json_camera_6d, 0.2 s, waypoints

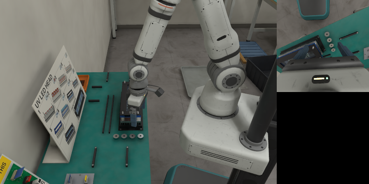R 0 92 997, 1 78 62, -32 59 -74, 102. Base. Camera 1600, -1 -79 -61
{"arm": {"position": [0.000, 0.092, 0.997], "rotation": [0.949, 0.190, -0.252, -0.316, 0.593, -0.741], "gripper": 0.102}, "base": [0.000, 0.000, 0.000]}

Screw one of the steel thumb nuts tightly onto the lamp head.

{"arm": {"position": [0.007, 0.111, 0.973], "rotation": [0.999, 0.025, -0.045, -0.051, 0.613, -0.789], "gripper": 0.102}, "base": [0.000, 0.000, 0.000]}
